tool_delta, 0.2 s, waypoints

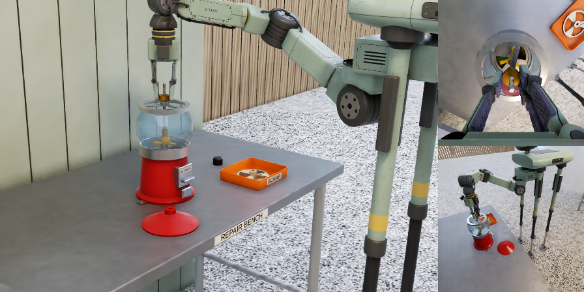R -145 343 1576, 0 100 0, 100 0 7, 27. Base. Camera 645, 1 30 95, 100 -2 0

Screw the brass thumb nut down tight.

R500500500500500559473 B500500500
